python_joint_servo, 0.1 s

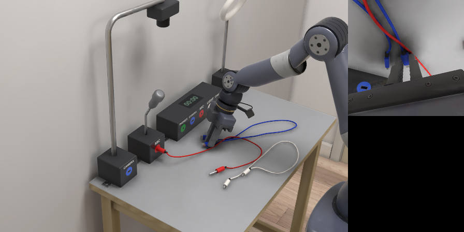R joints 3 38 88 23 46 -71, 559 37 22, 20 27 -94, -80 60 0, 15. Torso joints 392. Base. Camera -120 1221 996, 48 -69 -54, -81 -58 2
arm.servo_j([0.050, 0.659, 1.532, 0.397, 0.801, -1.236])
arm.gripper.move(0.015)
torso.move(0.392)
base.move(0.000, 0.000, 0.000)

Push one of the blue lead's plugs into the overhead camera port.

arm.servo_j([0.016, 0.619, 1.518, 0.354, 0.830, -1.127])
arm.gripper.move(0.000)
